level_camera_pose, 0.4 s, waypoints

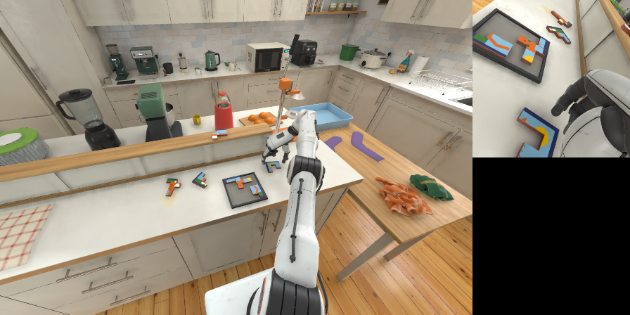R 219 702 766, -1 100 0, -100 -1 -9, 65, tips 22 8 177, 21 127 178, 9 61 105, -14 57 94, -30 56 84. Base. Head -17 41. Camera 742, 0 66 75, 100 0 0
R555675441499600500400499491065t500500500i500500500m500500500r500500500l500500500 B500500500 E500500

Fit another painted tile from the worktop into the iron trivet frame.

R554679442499600500400499491057t500506500i500494500m500501499 E499500
